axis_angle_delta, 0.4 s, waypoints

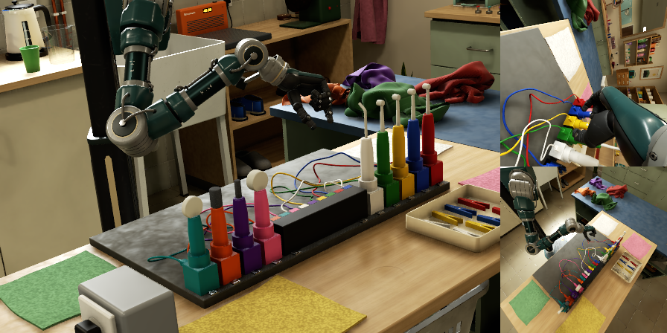R 432 -383 179, 34 -47 -81, 81 58 0, 24, tips 15 20 125, 15 74 125, 6 43 74, -10 41 66, -21 39 60. Base. Camera 155 -2103 710, 6 94 -34, 99 -9 -8

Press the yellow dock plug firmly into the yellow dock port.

position: -7.0 2.3 3.4; rotation: 0.74 0.10 -0.67 0.8; gripper: 2.4; thumb: 0.0 0.0 0.0; index: 0.0 0.0 0.0; middle: 0.0 0.0 0.0; ring: 0.0 0.0 -0.1; little: 0.0 0.0 0.0
base: 0.0 0.0 0.0
